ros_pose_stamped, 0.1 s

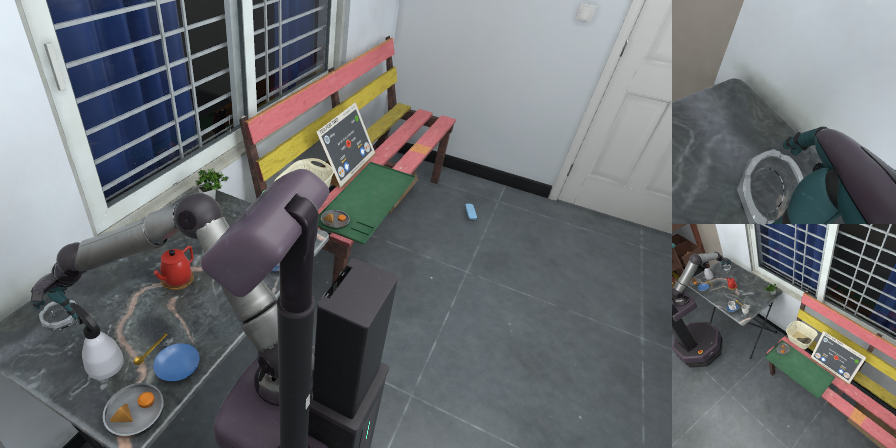R 705 111 785, 0 0 -100, 98 17 0, 96, tips 15 -12 123, 24 106 124, 6 106 125, -10 40 66, -21 39 60. Base. Camera -280 528 1771, 33 -72 -62, -88 -46 7
pose: {position: {x: 0.7054, y: 0.1114, z: 0.7847}, orientation: {x: -0.643, y: -0.766, z: -0.001, w: 0.000}}
gripper: {position: 0.0960}
thumb: {thumb_x: 0.0152, thumb_y: -0.0120, thumb_z: 0.1230}
index: {index_x: 0.0236, index_y: 0.1055, index_z: 0.1243}
middle: {middle_x: 0.0064, middle_y: 0.1059, middle_z: 0.1253}
ring: {ring_x: -0.0096, ring_y: 0.0399, ring_z: 0.0659}
little: {little_x: -0.0211, little_y: 0.0391, little_z: 0.0598}
base: {forward: 0.0000, left: 0.0000, turn_left: 0.000}

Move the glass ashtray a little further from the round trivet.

pose: {position: {x: 0.7049, y: 0.1120, z: 0.7658}, orientation: {x: -0.642, y: -0.766, z: -0.001, w: 0.000}}
thumb: {thumb_x: 0.0147, thumb_y: -0.0121, thumb_z: 0.1231}
index: {index_x: 0.0235, index_y: 0.1056, index_z: 0.1247}
middle: {middle_x: 0.0064, middle_y: 0.1061, middle_z: 0.1253}
little: {little_x: -0.0206, little_y: 0.0391, little_z: 0.0596}
base: {forward: 0.0000, left: -0.0002, turn_left: 0.000}
